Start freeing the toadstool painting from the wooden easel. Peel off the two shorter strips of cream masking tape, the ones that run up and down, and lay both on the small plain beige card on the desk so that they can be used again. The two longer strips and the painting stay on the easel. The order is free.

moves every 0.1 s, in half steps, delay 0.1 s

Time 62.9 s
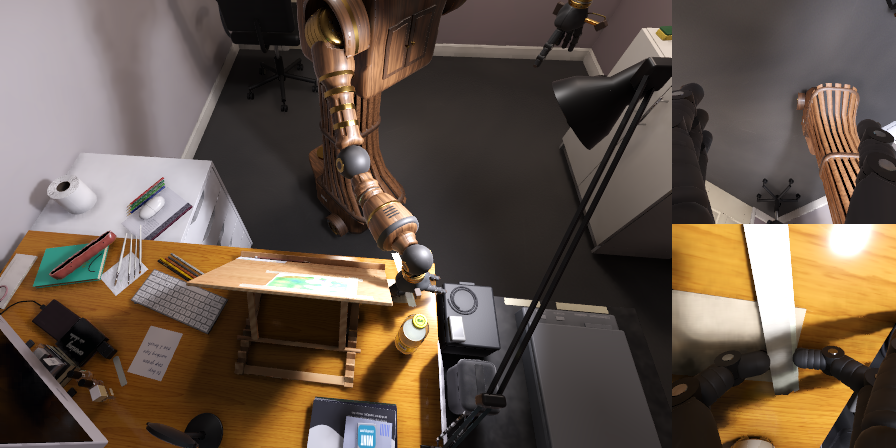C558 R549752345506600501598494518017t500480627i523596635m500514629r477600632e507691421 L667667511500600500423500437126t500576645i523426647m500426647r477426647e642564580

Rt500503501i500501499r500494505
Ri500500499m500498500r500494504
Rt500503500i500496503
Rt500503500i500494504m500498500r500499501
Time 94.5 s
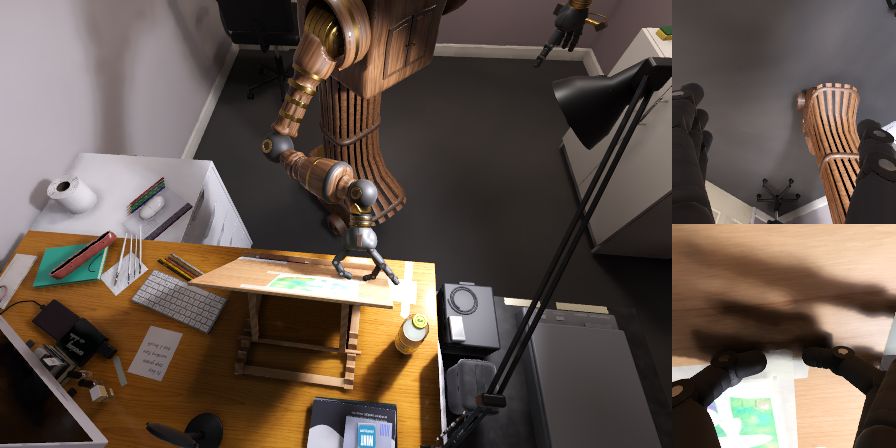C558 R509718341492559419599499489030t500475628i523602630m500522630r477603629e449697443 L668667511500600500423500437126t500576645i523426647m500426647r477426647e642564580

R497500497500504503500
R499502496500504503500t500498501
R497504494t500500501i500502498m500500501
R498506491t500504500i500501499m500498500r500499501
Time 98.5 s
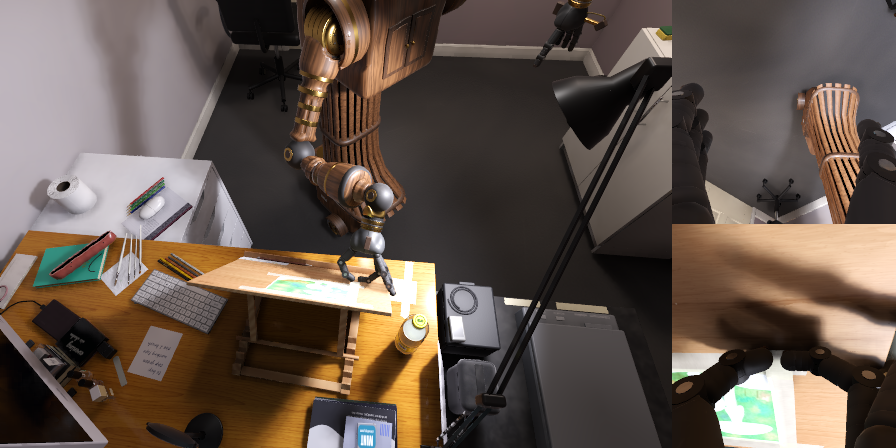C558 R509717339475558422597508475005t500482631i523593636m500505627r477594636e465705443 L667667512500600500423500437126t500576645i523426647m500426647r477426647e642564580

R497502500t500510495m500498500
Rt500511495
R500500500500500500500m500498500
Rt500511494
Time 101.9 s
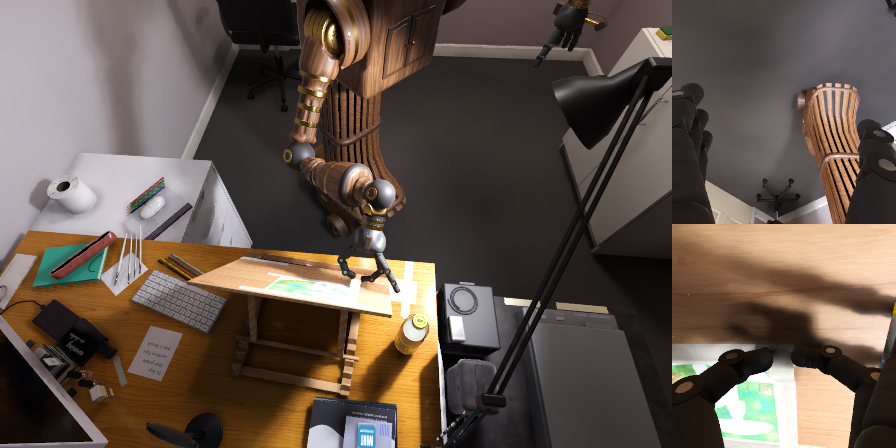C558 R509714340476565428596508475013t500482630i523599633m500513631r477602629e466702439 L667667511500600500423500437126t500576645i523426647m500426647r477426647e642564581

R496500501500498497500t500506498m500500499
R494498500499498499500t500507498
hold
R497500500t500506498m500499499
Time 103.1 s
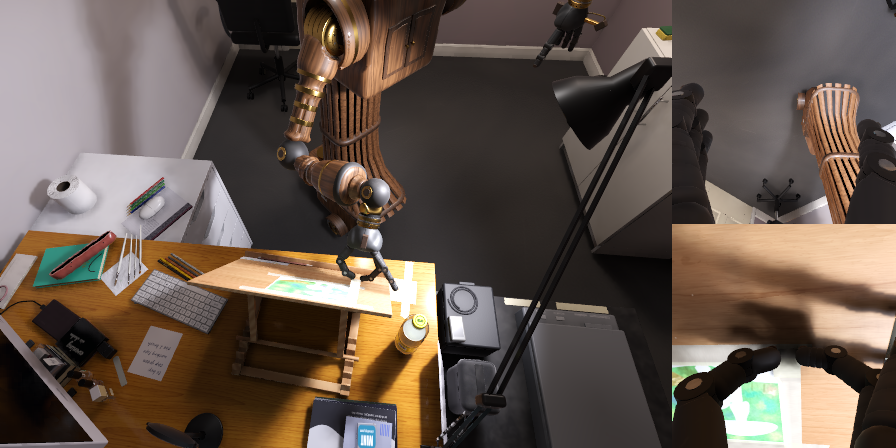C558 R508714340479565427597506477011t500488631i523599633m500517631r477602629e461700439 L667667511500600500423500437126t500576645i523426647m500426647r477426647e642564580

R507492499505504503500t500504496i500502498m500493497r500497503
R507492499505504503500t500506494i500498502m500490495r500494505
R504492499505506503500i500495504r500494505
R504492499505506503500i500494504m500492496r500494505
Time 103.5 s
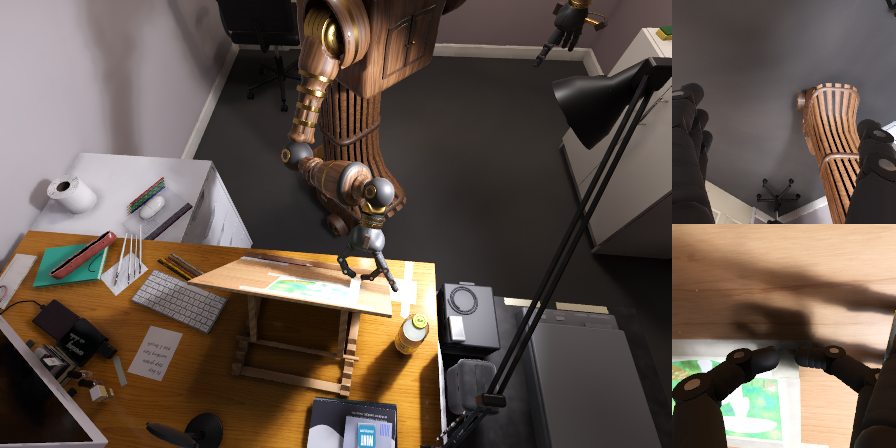C558 R508713340475567430596509475011t500487631i523597634m500516631r477600632e465701438 L667667511500600500423500437126t500576645i523426647m500426647r477426647e642564580

R504492502508502500500t500507495i500494504m500493497r500494505
R503490503510500499500t500505497m500496499r500493505
R501488504510500496500i500496502r500498502
R501490504510498496500
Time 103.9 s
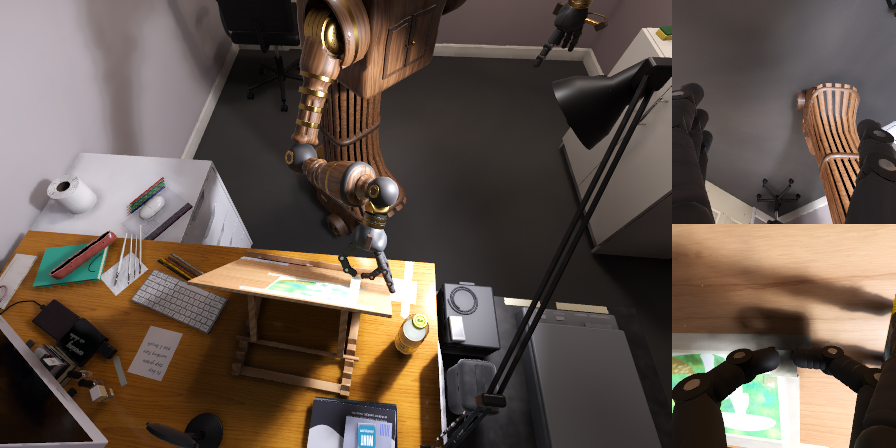C558 R509711340473570434596512473009t500487630i523591638m500514630r477592638e468700435 L667667511500600500423500437126t500576645i523426647m500426647r477426647e642564580

R501488504510498496500
R501486507510498494500
R502482509510496494500t500506496i500498501m500495497r500499500
R502478511510496494500i500496502m500494497r500498501
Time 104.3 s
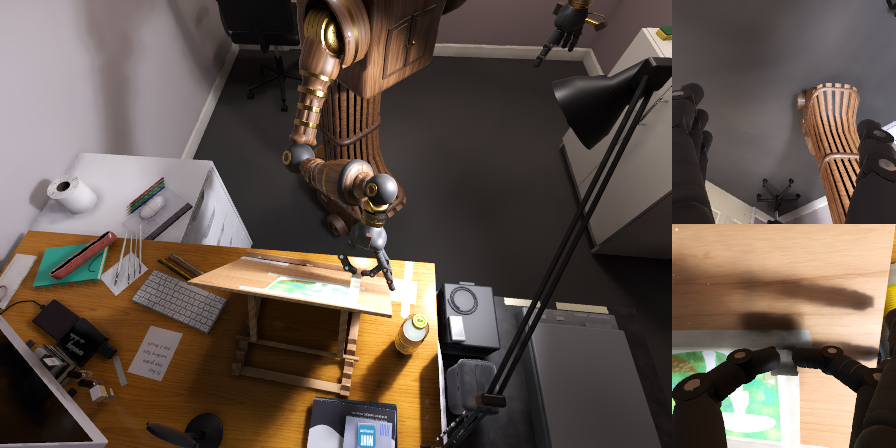C558 R509709342477576440596510475009t500488631i523587640m500514630r477592638e466697432 L667667511500600500423500437126t500576645i523426647m500426647r477426647e642564580

R502474514509496492500t500507495i500495503m500493496r500496503
R503468519506496492500i500494503r500493504
R505464520505494493500i500495503r500495503
R503462521503496495500
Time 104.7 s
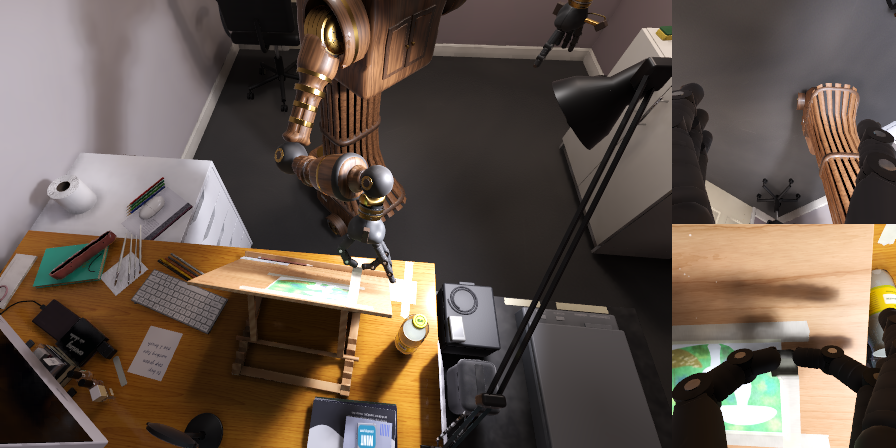C558 R510703345483581444598506479009t500488630i523582643m500515631r477588640e461692428 L667667511500600500423500437126t500576645i523426647m500426647r477426647e642564580

R503460521500498494500i500497501r500497502
R504460523499498496500
R504462523499498499500
R502460523t500503499r500499500
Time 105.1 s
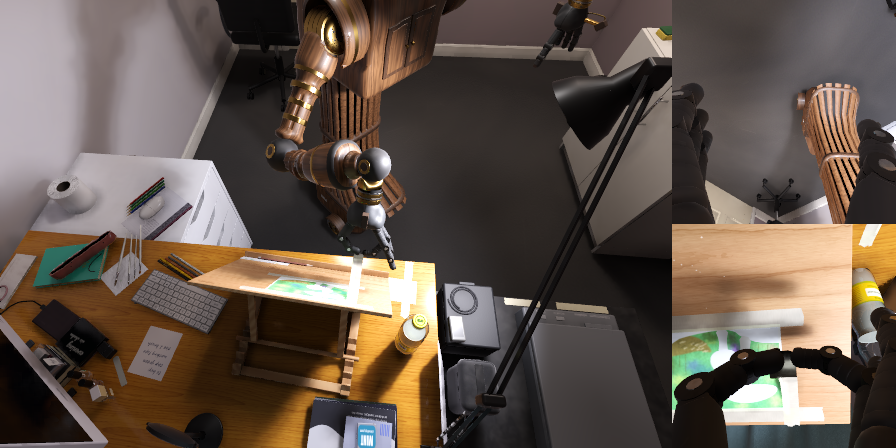C558 R511695350487582444598502481002t500492627i523578645m500512629r477584643e456687426 L667667511500600500423500437126t500576645i523426647m500426647r477426647e642564580

R500460524t500501501m500497499r500501499
R500460524499500499500t500499501i500504498m500499500r500503498
R503462524i500507497r500502498
R503466521i500507497r500502498
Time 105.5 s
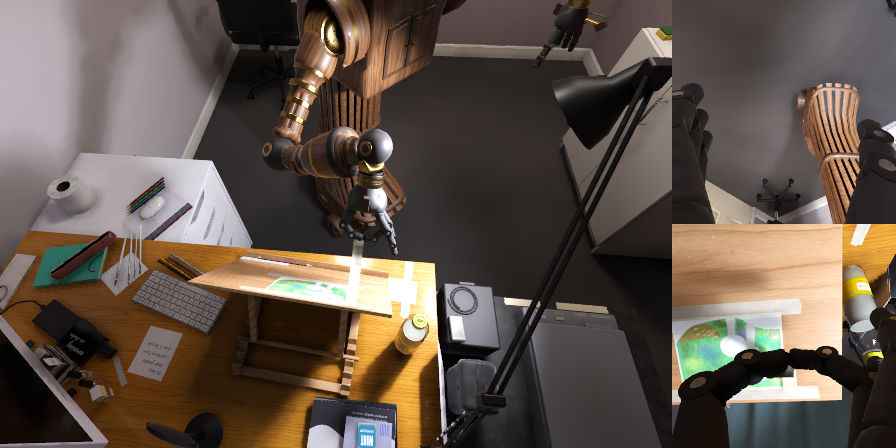C558 R511686355488582443598502482000t500494627i523578644m500510629r477583643e454683424 L667667511500600500423500437126t500576645i523426647m500426647r477426647e642564580

R502480511i500506497r500502498
Rr500503499
Rr500503499
R500500500i500502499
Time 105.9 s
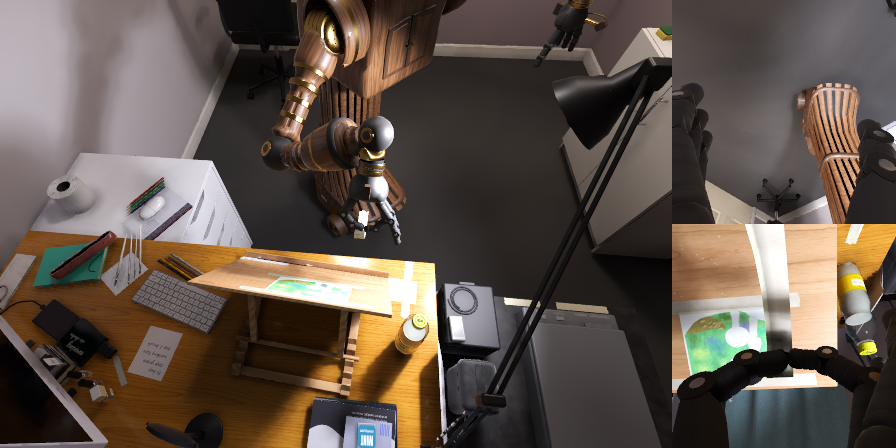C558 R512681358488582443598502482000t500494627i523586641m500510629r477586641e455682422 L667667511500600500423500437126t500576645i523426647m500426647r477426647e642564580

R500502497
R499514487
R501530475500498500500
R511534464501498499500
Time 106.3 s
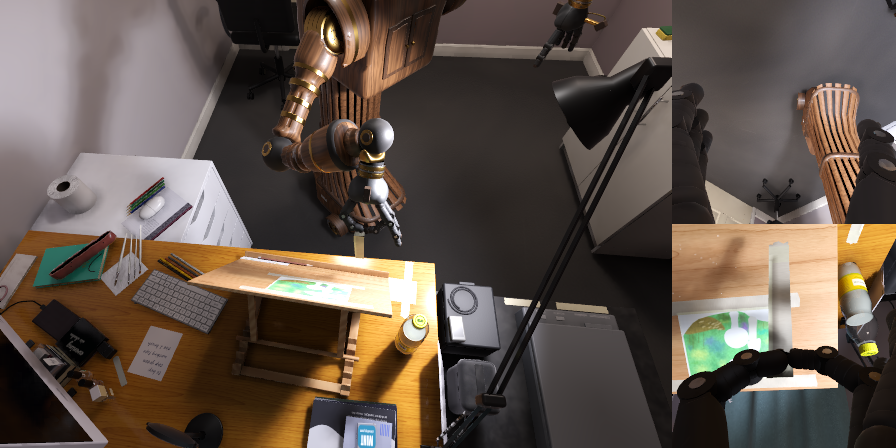C558 R512683356488582443598502482000t500494627i523588640m500510629r477588640e455682423 L667667511500600500423500437126t500576645i523426647m500426647r477426647e642564580

R521530460502498496500
R531516472
R533504486501500499500
R533498495
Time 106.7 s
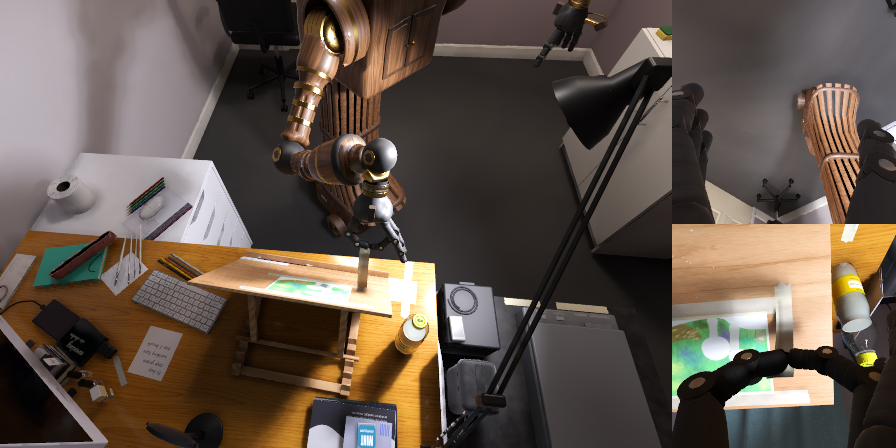C558 R516689349490582444599500483000t500494627i523588640m500510629r477588640e464688423 L667667511500600500423500437126t500576645i523426647m500426647r477426647e642564581

R530498497501500499500
R528498499
R528498499501500501500
R528500499501500501500
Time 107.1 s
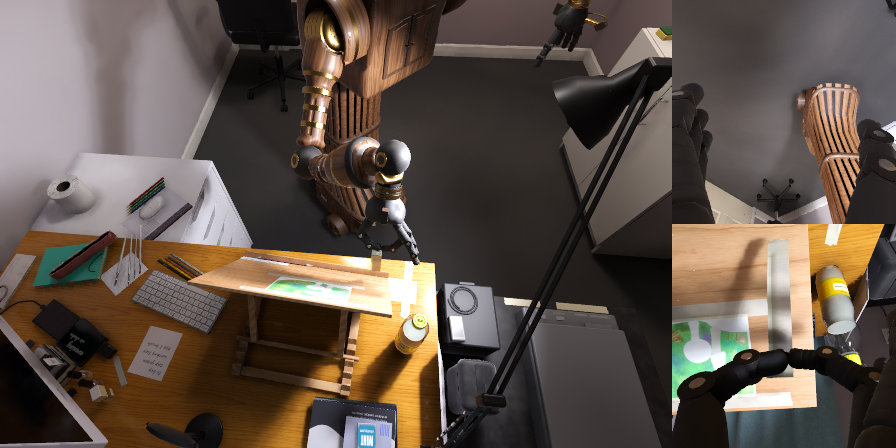C558 R523689348491583446598500483000t500494627i523588640m500510629r477588640e476692423 L667667511500600500423500437126t500576645i523426647m500426647r477426647e642564580

R530500497
R530500497501500501500
R530500497
R529504496501502501500
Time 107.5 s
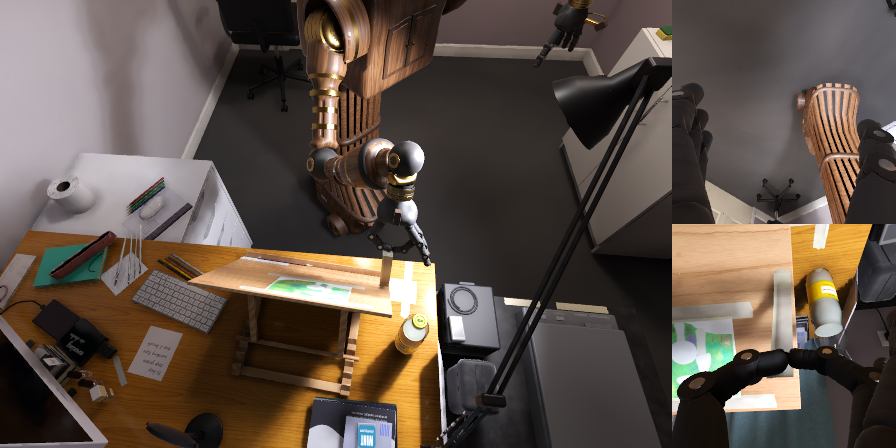C558 R529689347490584447599501483000t500494627i523588640m500510629r477588640e487695424 L667667511500600500423500437126t500576645i523426647m500426647r477426647e642564580

R529506496503500503500
R536512495504500504500
R543518494504500507500
R551530494505500512500
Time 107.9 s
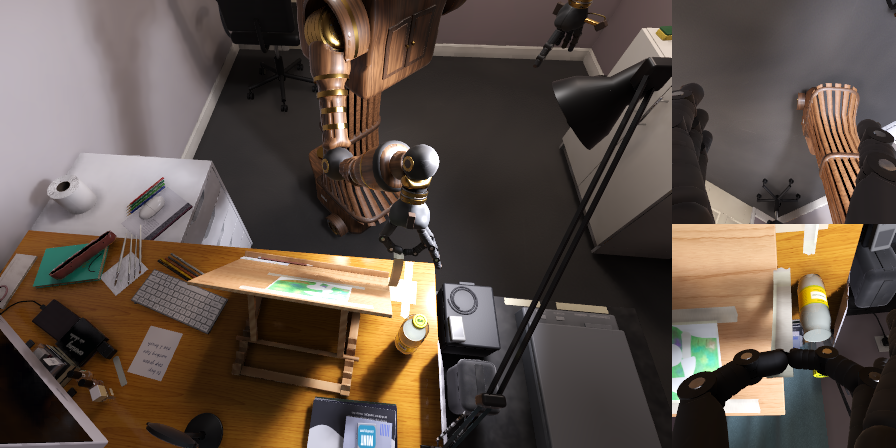C558 R536691346488585449598503482000t500494627i523588640m500510629r477588640e499696425 L667667511500600500423500437126t500576645i523426647m500426647r477426647e642564580

R556538493505500514500
R548540494505500514500
R536534498504500513500
R518518500501500507500
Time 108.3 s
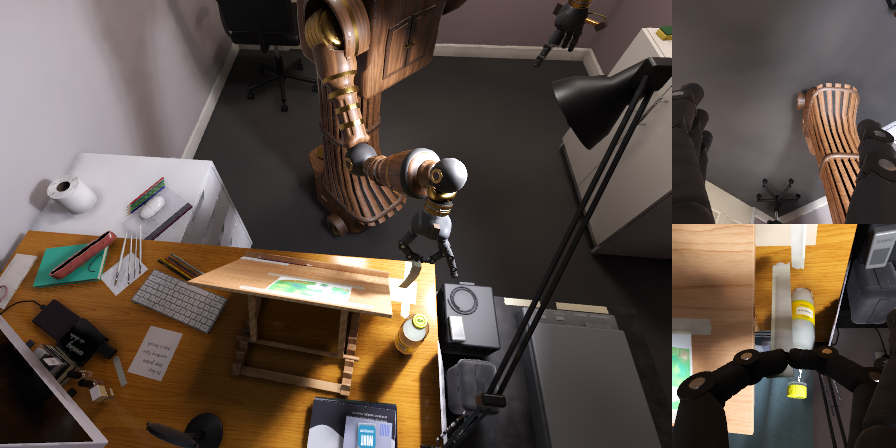C558 R548699345479585452597514483000t500494627i523588640m500510629r477588640e515696429 L667667511500600500423500437126t500576645i523426647m500426647r477426647e642564580

hold
R497500500
hold
hold
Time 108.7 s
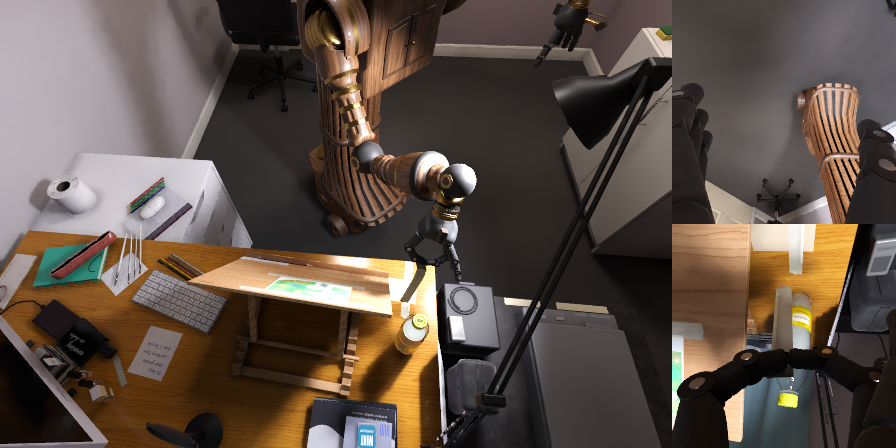C558 R550701344476585453597517483000t500494627i523588640m500510629r477588640e518695430 L667667511500600500423500437126t500576645i523426647m500426647r477426647e642564580

hold
R495504483500500503500
R491512465501500504500
R490522456501500504500
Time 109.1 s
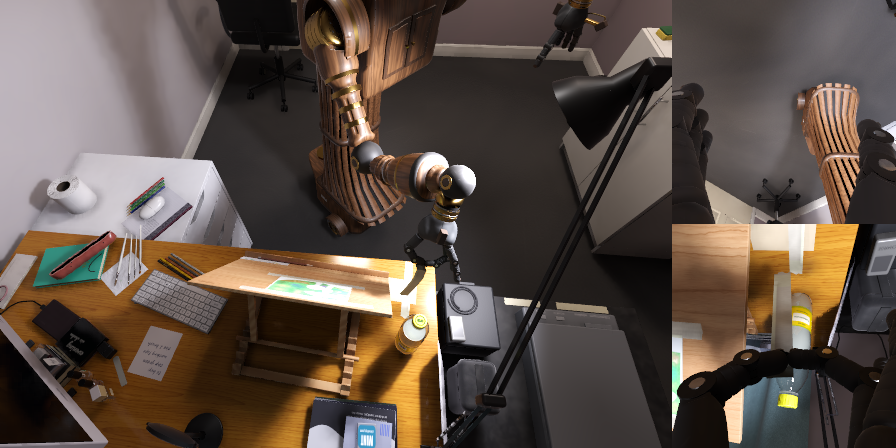C558 R549702343476585453597518483000t500494627i523588640m500510629r477588640e518695429 L667667511500600500423500437126t500576645i523426647m500426647r477426647e642564580

R487532453501500504500
R485538460
R486538469
R488534478
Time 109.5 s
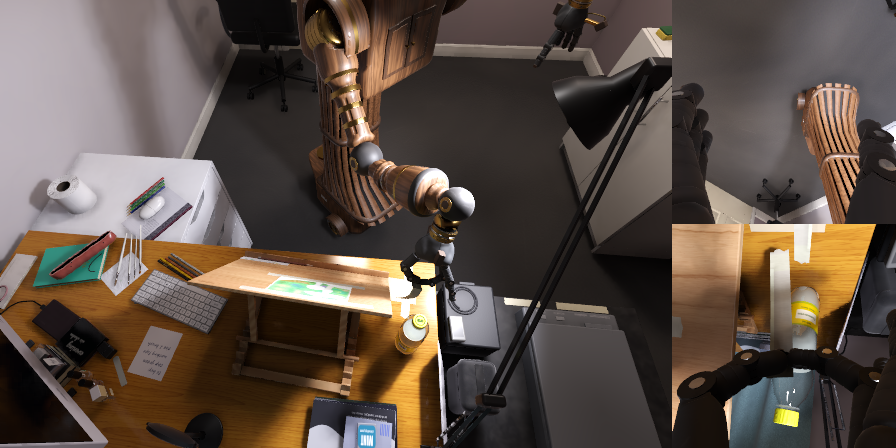C558 R547709333473585454596521483000t500494627i523588640m500510629r477588640e517692425 L667667511500600500423500437126t500576645i523426647m500426647r477426647e642564581

R491530487
R493526493
R495522494
R496520498
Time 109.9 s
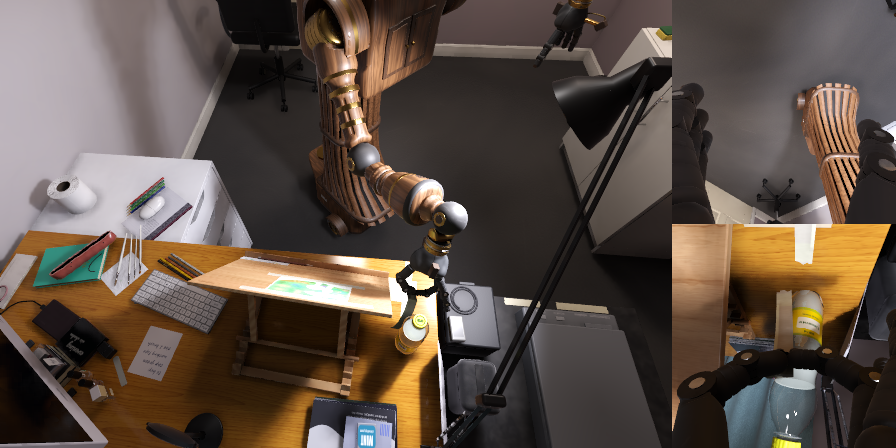C558 R545716329473585454596521483000t500494627i523588640m500510629r477588640e515692425 L667667511500600500423500437126t500576645i523426647m500426647r477426647e642564581

R498518504
R499514511
R500508518501500499500
R502504520
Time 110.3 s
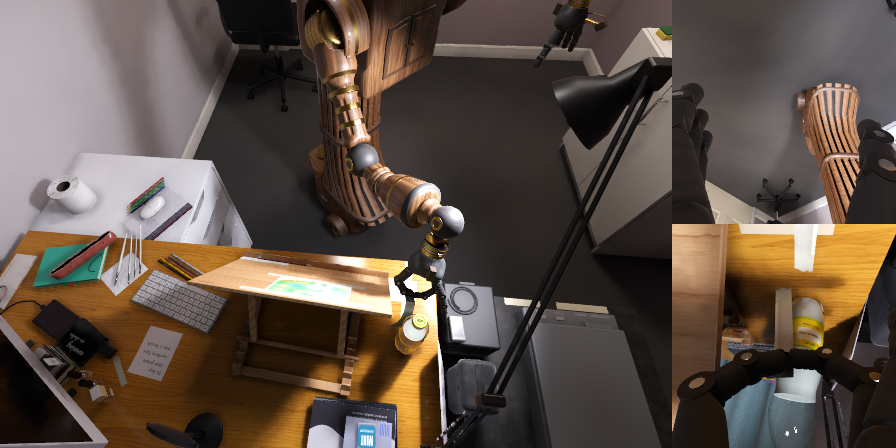C558 R544720330473585454596521483000t500494627i523588640m500510629r477588640e514693426 L667667511500600500423500437126t500576645i523426647m500426647r477426647e642564580

R502502520503500500500
R502502523503500500500
R502502523503500497500
R502504523503502497500
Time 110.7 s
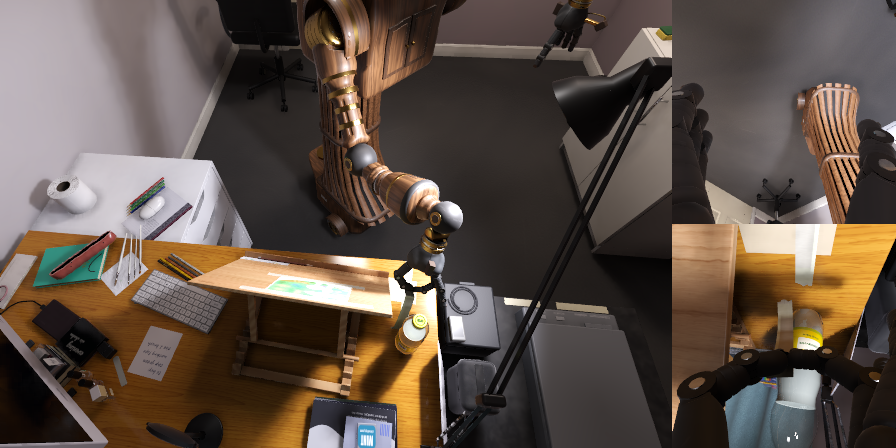C558 R545721335474585455596521483000t500494627i523588640m500510629r477588640e513696428 L667667511500600500423500437126t500576645i523426647m500426647r477426647e642564580

R500506524503502497500
R500508527503500497500
R501510528504500496500
R500514533506502495500
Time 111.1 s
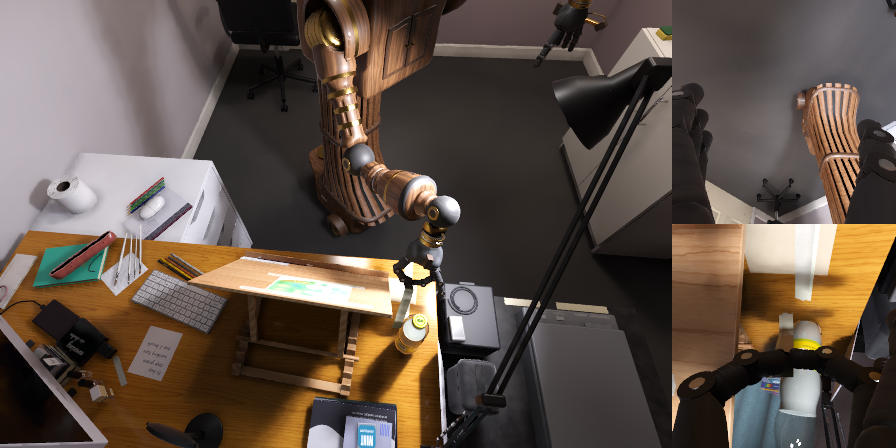C558 R545722340475587457597519483000t500494627i523588640m500510629r477588640e512699431 L667667511500600500423500437126t500576645i523426647m500426647r477426647e642564580

R499518535509502495500
R499522541510502494500
R499524544509502492500
R499530544510502491500
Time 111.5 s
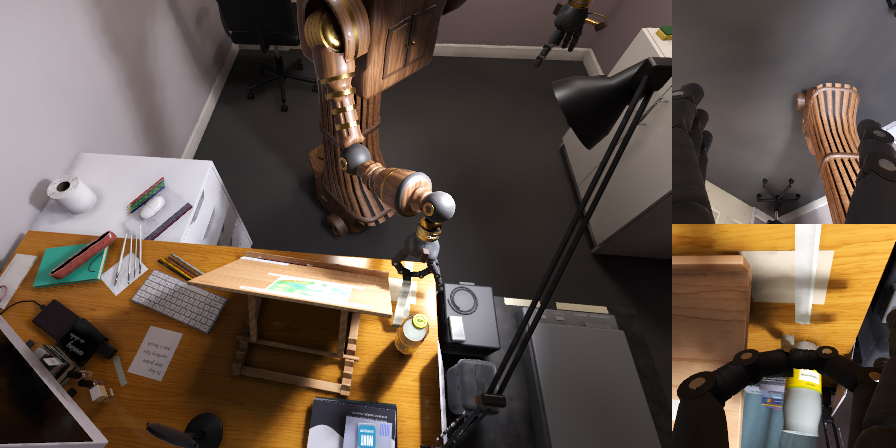C558 R545726348479590463597516483000t500494627i523588640m500510629r477588640e509702435 L667667511500600500423500437126t500576645i523426647m500426647r477426647e642564580

R498534542513502491500
R498538540513502491500
R499540538512502489500
R501542540512500489500
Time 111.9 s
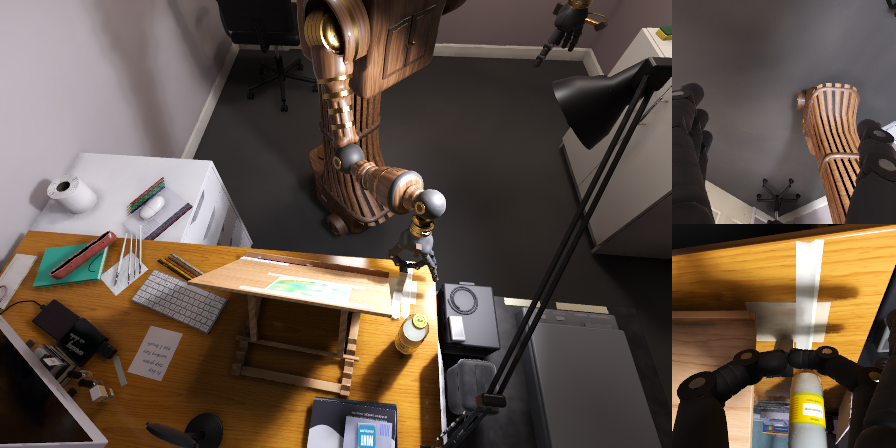C558 R545734358485594471598510483000t500494627i523588640m500510629r477588640e504706439 L667667511500600500423500437126t500576645i523426647m500426647r477426647e642564580

R501542537513500488500
R501540531515502490500t500502500i500499501m500497498r500499500
R500536527513502491500i500496502m500496498r500497501
R502528520510500491500t500503500i500495503m500495498r500496502
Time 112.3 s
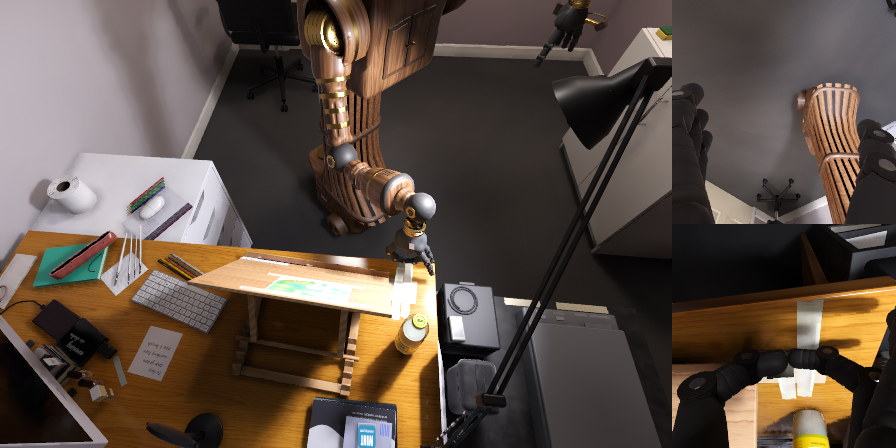C558 R545743366492598481598504482000t500494627i523588640m500510629r477587640e499709443 L667667511500600500423500437126t500576645i523426647m500426647r477426647e642564580

R502518514507500493500t500502500i500495503m500496498r500494503
R501508507t500500501i500498501m500498499r500498501
Rt500501500i500501499m500497498r500501500
Rt500502500i500501499m500496498r500501500
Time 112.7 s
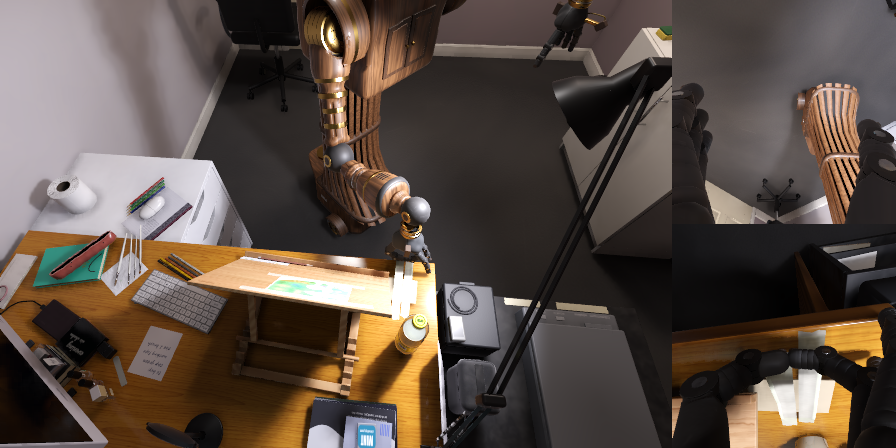C558 R546748370497599486598500482000t500495627i523583643m500510629r477582643e497710444 L667667511500600500423500437126t500576645i523426647m500426647r477426647e642564580

Rt500502499i500499500m500495497r500499501
Rt500502500i500498501m500495498r500497501
R496498501t500493507i500503498m500503505r500503498
R491500502t500476515i500511493m500521514r500513492
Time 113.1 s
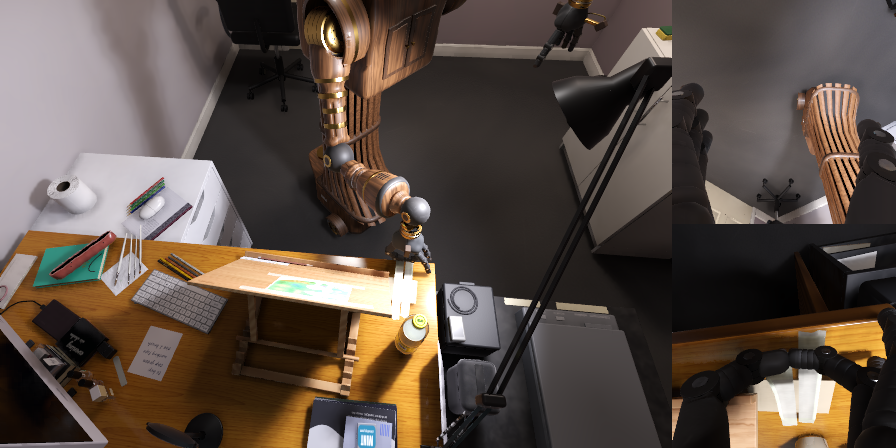C558 R546748370497599486598500482000t500495627i523582643m500510630r477582643e497710444 L667667511500600500423500437126t500576645i523426647m500426647r477426647e642564580

R491500502501500501500t500461516i500518489m500531514r500514491
R491500502t500463511i500516489m500530509r500513491
R491500502m500528505r500510492
R491500502500500503500m500521502
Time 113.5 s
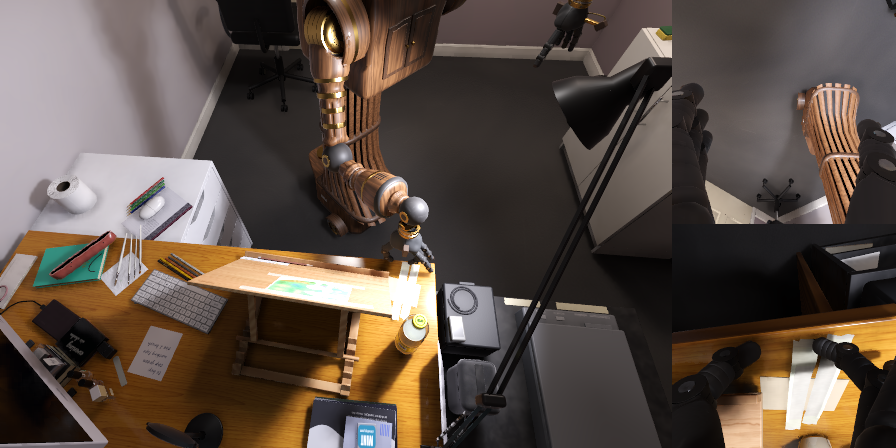C558 R544748370496599486598501482054t500465644i523598633m500537645r477596635e495710444 L667667511500600500423500437126t500576645i523426647m500426647r477426647e642564580

R493498504m500514500
R494500503t500495499i500501499m500505499
R493500501t500503500m500494501
R491500502501500501500t500518499i500496503m500469499r500496503
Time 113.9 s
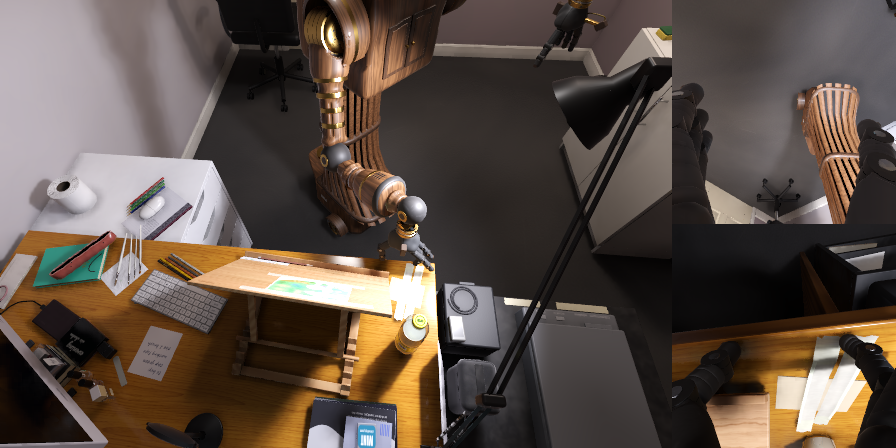C558 R542748370495599486598502482088t500451645i523602630m500557646r477602629e494710444 L667667511500600500423500437126t500576645i523426647m500426647r477426647e642564580

R491500502500500503500t500532494i500494505m500450491r500494505
R491500502500500503500t500535491i500494505m500446484r500494505
R491500502t500486501i500504497m500517501r500503497
R491500502r500505496
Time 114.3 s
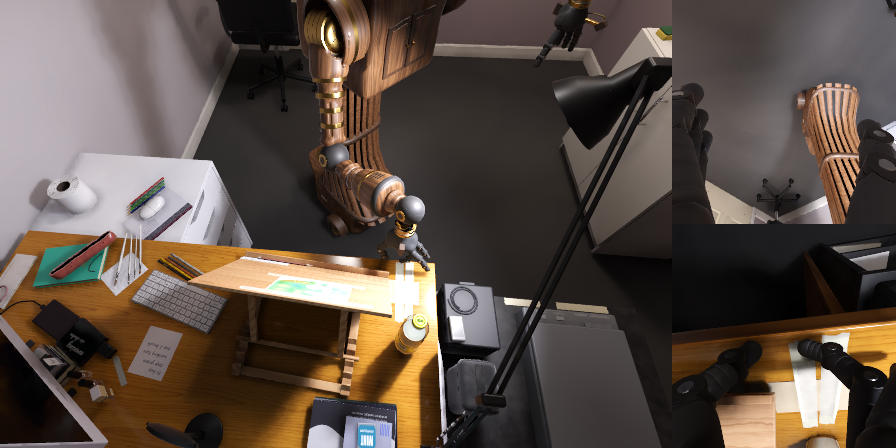C558 R541748371494599487598504482016t500477641i523597633m500511640r477597633e493710445 L667667511500600500423500437126t500576645i523426647m500426647r477426647e642564580

R491498502
R491498502i500501499m500517500
R493500501m500510500
R493500501m500507500
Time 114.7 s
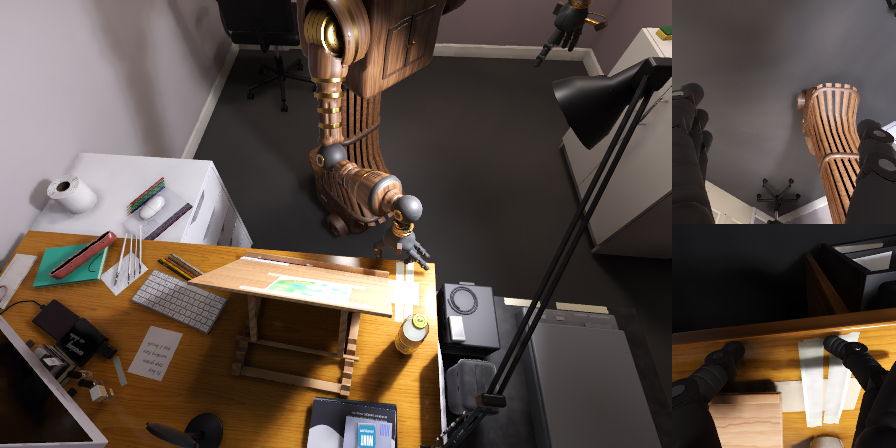C558 R539748371494599487598504483072t500454645i523603629m500544647r477602629e491710445 L667667511500600500423500437126t500576645i523426647m500426647r477426647e642564580

R491502502
R491502502
R491502502
R491502502m500498500
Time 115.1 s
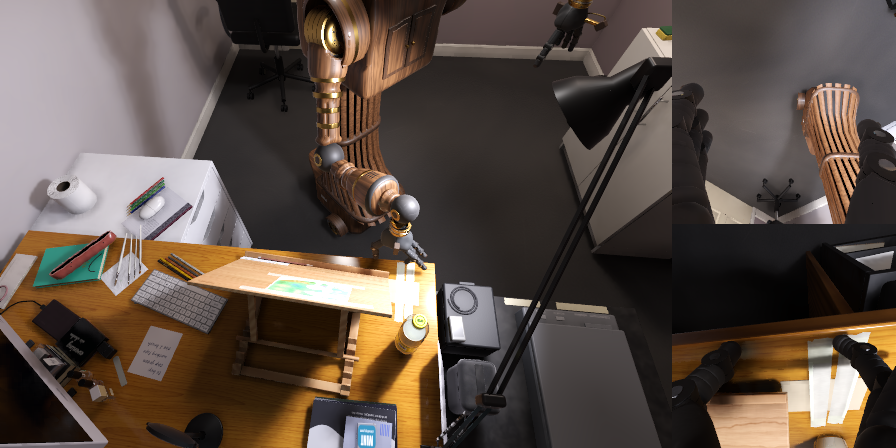C558 R537748372494599486598503482081t500452645i523602629m500551646r477602629e489710445 L667667511500600500423500437126t500576645i523426647m500426647r477426647e642564580

R491504502m500496500
R490504501m500495500
R489504502m500494501
R490504504m500493501
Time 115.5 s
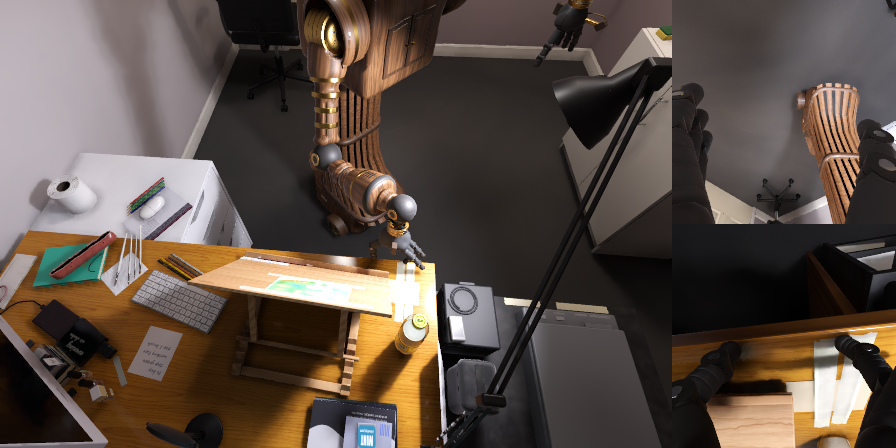C558 R536748372494599486598503482082t500452645i523602629m500552646r477602629e486710445 L667667511500600500423500437126t500576645i523426647m500426647r477426647e642564580

Rm500492501
R494506500m500492501
Rm500491501
R496508501
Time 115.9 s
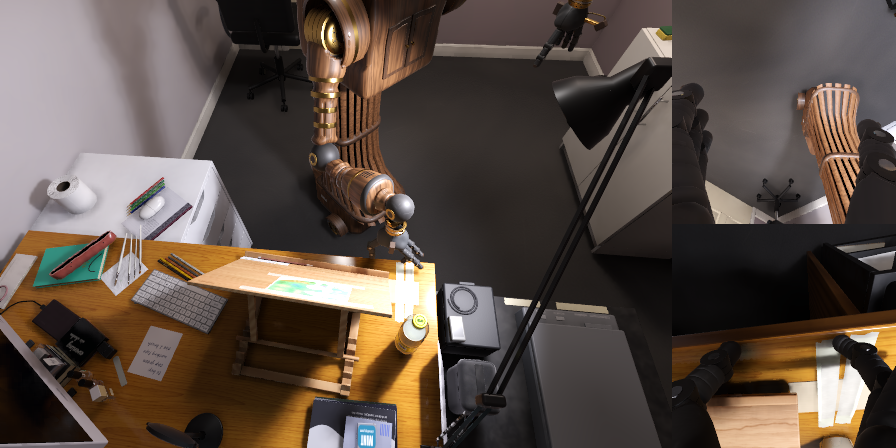C558 R535748372495599486598502483081t500452645i523602629m500550646r477602629e485710445 L667667511500600500423500437126t500576645i523426647m500426647r477426647e642564580

R496508501m500491501
Rm500490501
hold
Rm500489501
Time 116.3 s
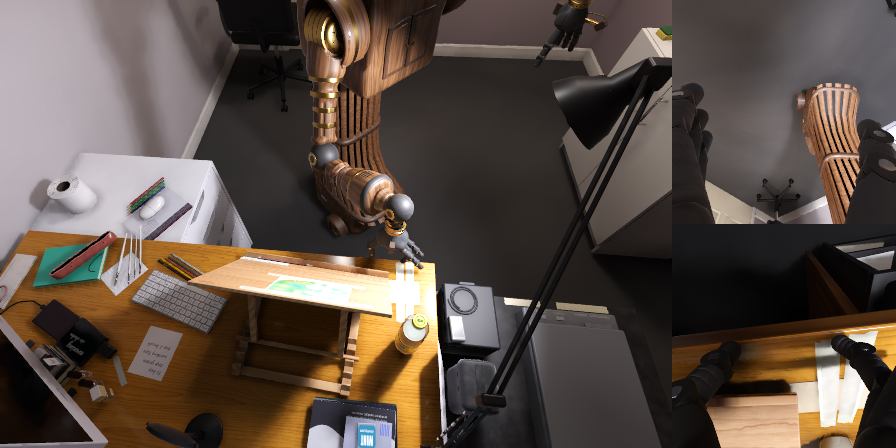C558 R535748372496599486598502482080t500452645i523602629m500549646r477602629e485710445 L667667511500600500423500437126t500576645i523426647m500426647r477426647e642564580

Rm500489500
hold
Rm500490500
hold
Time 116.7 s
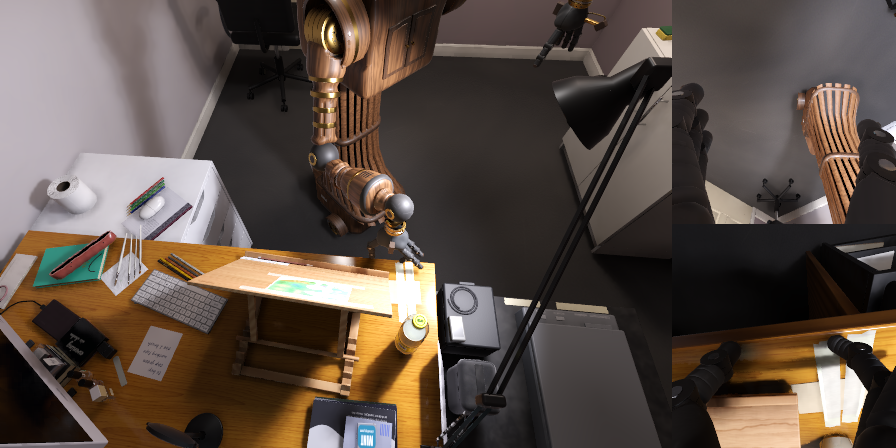C558 R535748372496599486598502482076t500452645i523602629m500546646r477602629e484710445 L667667511500600500423500437126t500576645i523426647m500426647r477426647e642564580

hold
R496504501
R496500501m500493501
R497496500
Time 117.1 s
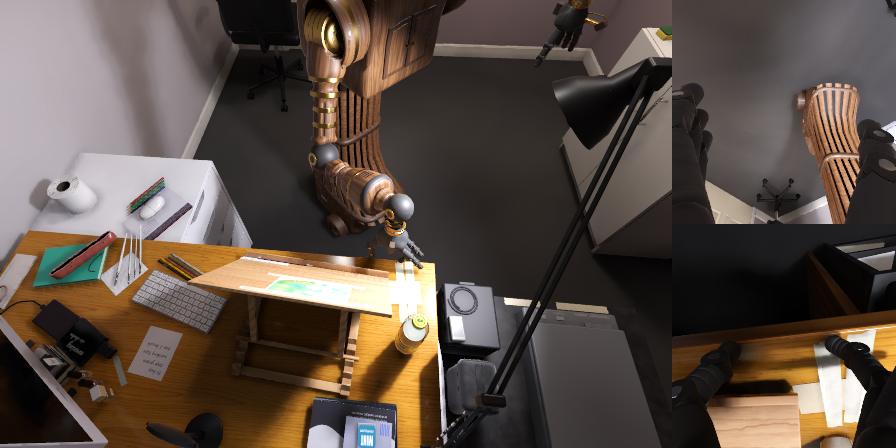C558 R534748373495599486598502482073t500452645i523602629m500543646r477602629e484710445 L667667511500600500423500437126t500576645i523426647m500426647r477426647e642564580

R501492499m500497501
R504484499m500502500
R504478499m500506500
R503484500m500507500
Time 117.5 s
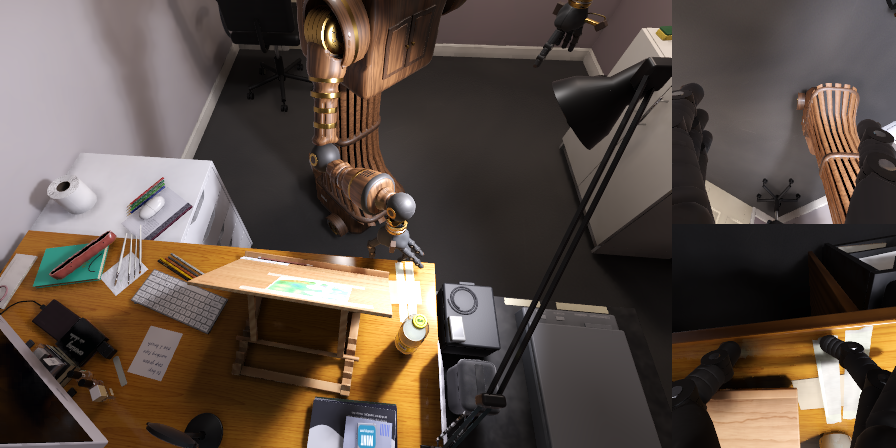C558 R535746372494599487598504482071t500452645i523602629m500540647r477602629e485710445 L667667511500600500423500437126t500576645i523426647m500426647r477426647e642564580

hold
hold
hold
R523496498500500497500
R548492497
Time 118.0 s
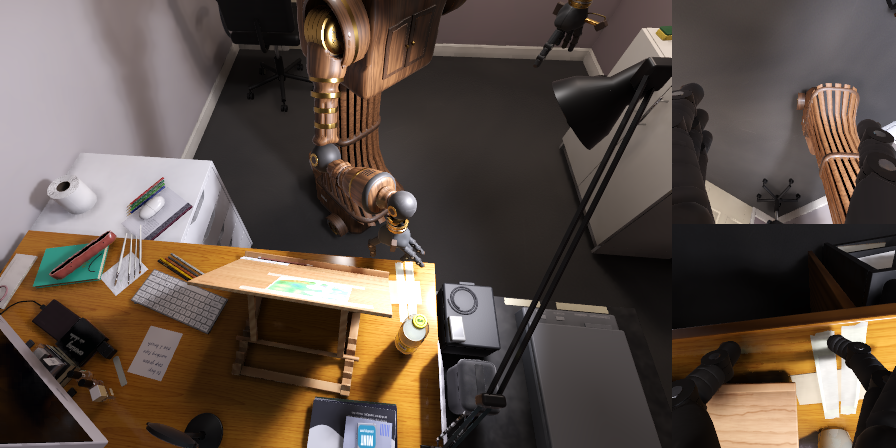C558 R535744372494599487598504482077t500452645i523602629m500546647r477602629e486710444 L667667511500600500423500437126t500576645i523426647m500426647r477426647e642564580

R566490492499498496500
R572492484499498493500
R572496473498496491500
R570498464496496490500
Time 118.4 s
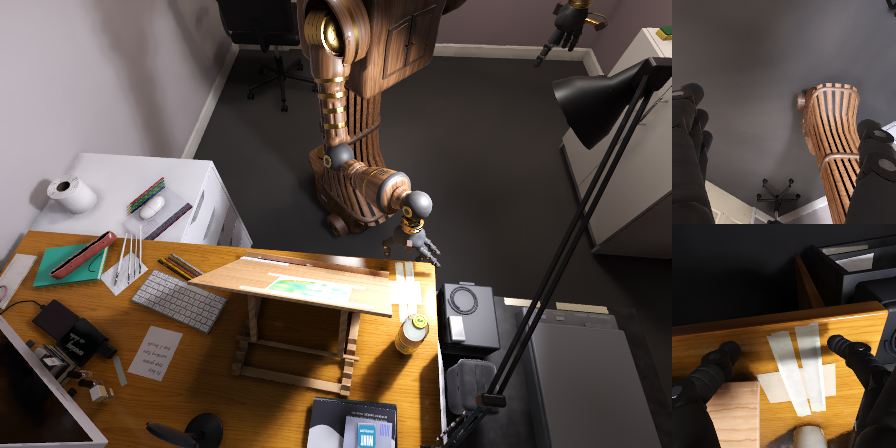C558 R548743370498599486599500483077t500452645i523602629m500546647r477602629e499709443 L667667511500600500423500437126t500576645i523426647m500426647r477426647e642564580

R565500456495496491500
R558502448495494494500
R546506440495494494500
R532510437
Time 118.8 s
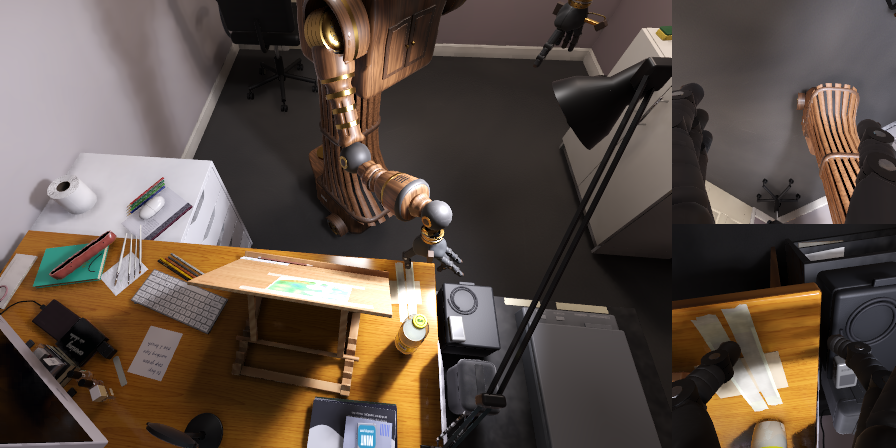C558 R563743360504599484599494487077t500452645i523602629m500546647r477602629e511704438 L667667511500600500423500437126t500576645i523426647m500426647r477426647e642564581

R516514448497498497500
R506516462
R501514480
R500510494
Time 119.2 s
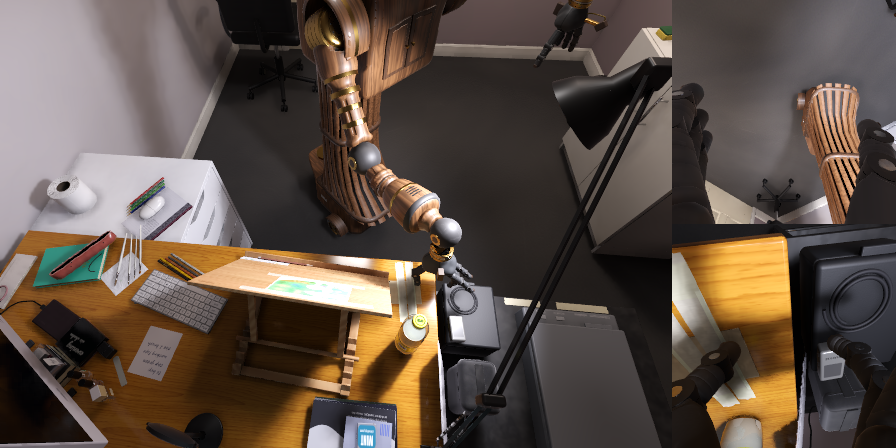C558 R568746349506598482599492489077t500452645i523602629m500546647r477602629e517696430 L667667511500600500423500437126t500576645i523426647m500426647r477426647e642564581

R500506503
R499508501
R499508496
R498508491m500500499
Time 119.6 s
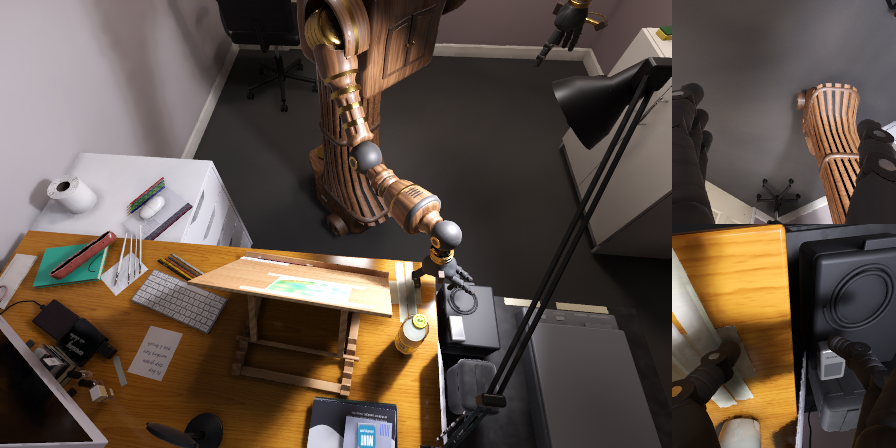C558 R568747348506598482599492489077t500452645i523602629m500546647r477602629e517696430 L667667512500600500423500437126t500576645i523426647m500426647r477426647e642564580

R498508489
R495508488
R496508493
hold
